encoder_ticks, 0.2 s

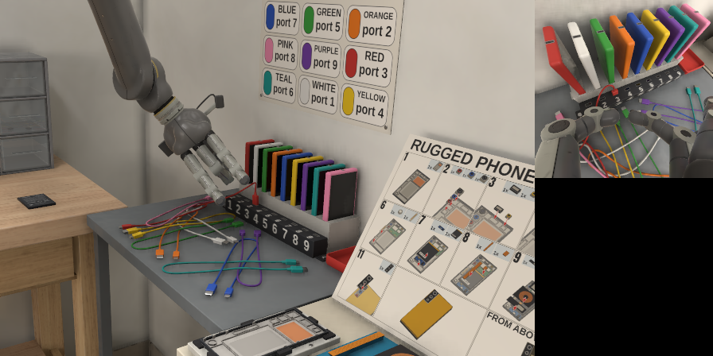R joints -14 58 -7 99 100 -35 58, 712 -72 103, 42 -52 -74, -74 -67 5, 12, tips 0 -19 158, 30 125 157, 0 17 160, -30 125 156. Torso joints 916. Base. Camera -263 -810 473, 80 53 -29, 56 -83 4
1894,2709,1965,3173,3191,1654,2710,12,0,-19,158,30,125,157,0,17,160,-30,125,156,916,0,0,2048

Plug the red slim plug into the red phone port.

2010,2688,2116,3135,3402,1547,2561,12,0,-19,158,30,124,157,0,17,160,-30,125,157,915,0,0,2048
